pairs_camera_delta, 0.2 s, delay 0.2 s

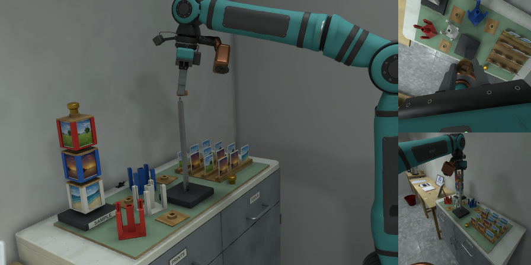R -52 -126 1127, -12 96 25, -1 -25 97, 33. Camera 520, -6 -96 -26

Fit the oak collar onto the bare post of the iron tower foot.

position x=-6 y=+22 z=+7 rotation rx=+0.5 ry=+0.0 rz=+0.0 grip=-2
